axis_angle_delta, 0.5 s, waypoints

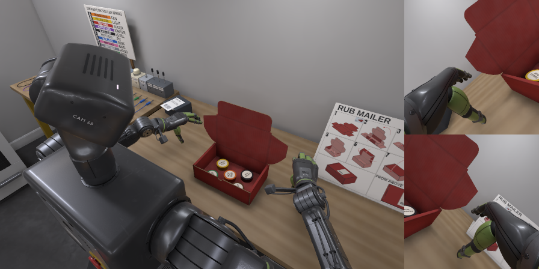R 538 -237 118, 51 19 -84, 78 30 54, 96, tips 15 -12 123, 21 102 126, 4 106 125, -13 107 122, -28 104 103. L 528 226 117, 51 -18 -84, -79 29 -54, 96, tips 15 12 123, 21 -104 125, 4 -106 126, -13 -107 122, -28 -102 103. Base. Camera -102 -349 797, 60 49 -64, 59 -80 -6

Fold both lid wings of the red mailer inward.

right position: -0.3 2.7 0.1; thumb: 0.0 0.0 0.0; index: 0.0 0.4 -0.2; middle: 0.0 0.0 0.0; ring: 0.0 0.0 0.0; little: 0.0 0.0 0.0
left position: -0.1 -3.5 0.2; rotation: -0.75 -0.66 0.00 0.5; thumb: 0.0 0.0 0.0; index: 0.0 -0.2 0.0; middle: 0.0 0.0 0.0; ring: 0.0 0.0 0.0; little: 0.0 -0.2 -0.2
base: 0.0 0.0 0.0
